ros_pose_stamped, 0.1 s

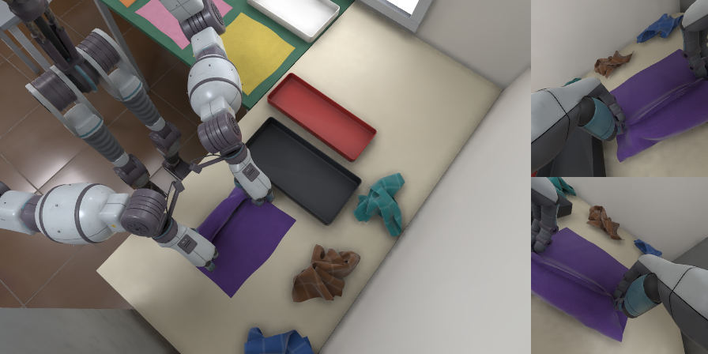R 559 -154 27, -1 0 -100, 100 0 -1, 0, tips 21 50 152, 30 69 154, 6 70 154. L 561 57 27, 0 -1 -100, -100 0 0, 1, tips 21 -49 152, 29 -70 154, 6 -70 154. Base. Camera 784 -165 1047, -21 27 -94, 78 63 0
right_pose: {position: {x: 0.5590, y: -0.1539, z: 0.0268}, orientation: {x: -0.708, y: -0.707, z: 0.003, w: 0.005}}
right_gripper: {position: 0.0000}
right_thumb: {thumb_x: 0.0209, thumb_y: 0.0498, thumb_z: 0.1519}
right_index: {index_x: 0.0297, index_y: 0.0695, index_z: 0.1542}
right_middle: {middle_x: 0.0058, middle_y: 0.0702, middle_z: 0.1538}
left_pose: {position: {x: 0.5606, y: 0.0569, z: 0.0275}, orientation: {x: 0.709, y: -0.706, z: 0.003, w: 0.003}}
left_gripper: {position: 0.0010}
left_thumb: {thumb_x: 0.0215, thumb_y: -0.0487, thumb_z: 0.1520}
left_index: {index_x: 0.0294, index_y: -0.0699, index_z: 0.1541}
left_middle: {middle_x: 0.0057, middle_y: -0.0705, middle_z: 0.1537}
base: {forward: 0.0000, left: 0.0000, turn_left: 0.000}

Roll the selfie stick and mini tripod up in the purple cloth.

right_pose: {position: {x: 0.5619, y: -0.1528, z: 0.0285}, orientation: {x: -0.707, y: -0.707, z: 0.002, w: 0.004}}
right_gripper: {position: 0.0115}
right_thumb: {thumb_x: 0.0212, thumb_y: 0.0425, thumb_z: 0.1532}
right_index: {index_x: 0.0296, index_y: 0.0728, index_z: 0.1549}
right_middle: {middle_x: 0.0058, middle_y: 0.0733, middle_z: 0.1543}
left_pose: {position: {x: 0.5642, y: 0.0570, z: 0.0289}, orientation: {x: 0.709, y: -0.705, z: 0.004, w: 0.002}}
left_gripper: {position: 0.0138}
left_thumb: {thumb_x: 0.0215, thumb_y: -0.0415, thumb_z: 0.1533}
left_index: {index_x: 0.0295, index_y: -0.0740, index_z: 0.1548}
left_middle: {middle_x: 0.0057, middle_y: -0.0738, middle_z: 0.1543}
base: {forward: 0.0000, left: 0.0001, turn_left: 0.000}
